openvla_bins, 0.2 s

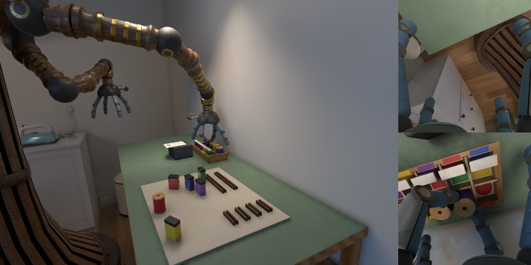R 59 47 1227, 5 97 24, 63 -21 75, 34, tips 0 -27 179, 124 0 173, 0 27 179, -123 0 174. L -541 -120 1285, 5 97 24, 70 13 -70, 195, tips 0 110 179, 110 0 179, 0 -110 179, -110 0 179. Base. Camera 409, -5 -97 -24

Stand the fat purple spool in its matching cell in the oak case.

128 131 129 128 128 128 25 128 128 128 128 128 128 128 128 128 128 128 128 128 128 128 128 128 128 255 128 128 128 128 128 128 128 128 128 128 128 128 128 128 128
